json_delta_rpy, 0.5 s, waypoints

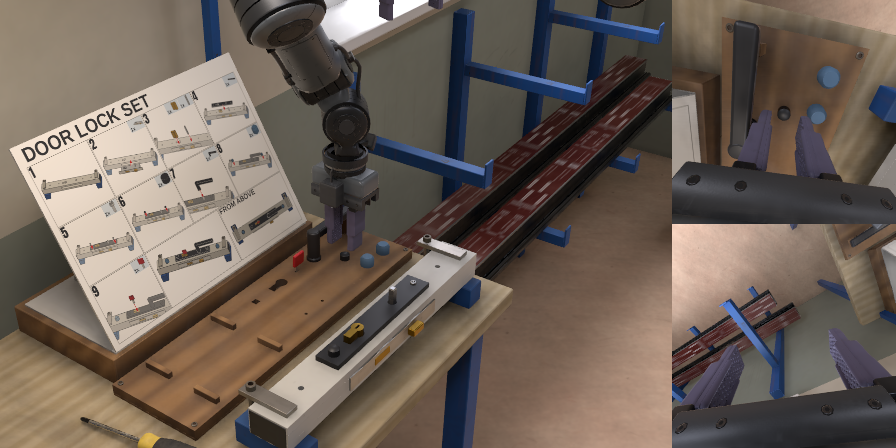R 546 -24 1225, 0 0 -100, 0 100 0, 94. L 380 222 940, 0 1 -100, -93 -36 0, 29. Base. Camera -653 919 1719, 71 -47 -52, -55 -83 0

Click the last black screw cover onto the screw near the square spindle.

{"right": {"position": {"x": 0.1, "y": 0.2, "z": 0.1}}, "left": {"position": {"x": 1.2, "y": -0.4, "z": -27.5}, "rotation": {"roll": -0.3, "pitch": -0.6, "yaw": -0.5}}, "base": {"forward": -0.1, "left": 0.2, "turn_left": 0.0}}
